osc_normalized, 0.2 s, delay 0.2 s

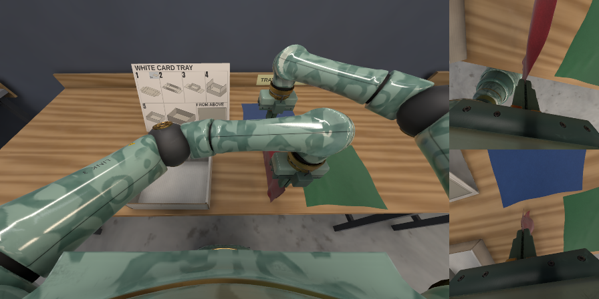R 550 -167 172, 0 2 -100, -1 -100 -2, 2. L 308 -167 171, -1 0 -100, 1 -100 0, 2. Base. Head 0 54. Camera 137 0 570, 58 0 -81, 0 -100 0

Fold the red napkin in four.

[-0.002, 0.062, -0.095, 0.000, 0.000, 0.000, 0.95, -0.003, 0.061, -0.091, 0.000, 0.000, 0.000, 0.95, 0.000, 0.000, 0.000, 0.000, 0.000]
